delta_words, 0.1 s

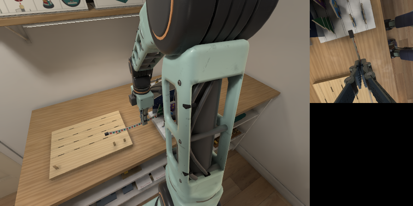R -51 507 425, -1 100 -1, 46 0 -89, 2. Base. Head -27 43. Camera 636, 0 68 73, 100 0 0

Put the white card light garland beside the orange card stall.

R right 47 up 11 away 24 tipaway 0 close 2 E501500
